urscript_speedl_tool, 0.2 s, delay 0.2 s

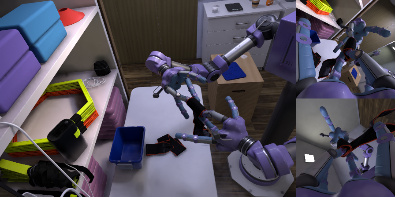R 100 594 574, 53 22 -82, 81 16 57, 1, tips 0 -10 182, 116 0 177, 0 10 184, -116 0 177. L 126 614 502, -54 15 83, -13 -99 9, 1, tips 0 10 181, 131 0 169, 4 -10 184, -130 0 169. Camera 1140, -10 69 71, 99 15 0

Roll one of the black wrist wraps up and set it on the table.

speedl(in_tool([0.000, 0.000, 0.000, 0.00, 0.00, 0.00]), a=5) # right
rq_move(255) # right
set_thumb([0.000, 0.000, 0.000]) # right
set_index([0.000, 0.000, 0.000]) # right
set_middle([0.000, 0.000, 0.000]) # right
set_ring([0.000, 0.000, 0.000]) # right
speedl(in_tool([0.000, 0.000, 0.000, 0.00, 0.00, 0.00]), a=5) # left
rq_move(255) # left
set_thumb([0.000, 0.000, 0.000]) # left
set_index([0.000, 0.000, 0.000]) # left
set_middle([0.000, 0.000, 0.000]) # left
set_ring([0.000, 0.000, 0.000]) # left
